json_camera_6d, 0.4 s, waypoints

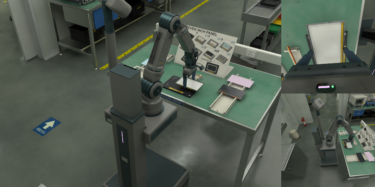R 328 -79 2024, 3 81 59, -60 49 -64, 105. Base. Camera 1218, -3 -80 -60
{"arm": {"position": [0.328, -0.079, 2.024], "rotation": [0.801, 0.332, -0.499, -0.598, 0.487, -0.636], "gripper": 0.105}, "base": [0.000, 0.000, 0.000]}

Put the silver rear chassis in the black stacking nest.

{"arm": {"position": [0.288, -0.086, 2.068], "rotation": [0.800, 0.335, -0.498, -0.599, 0.483, -0.638], "gripper": 0.102}, "base": [0.000, 0.000, 0.001]}
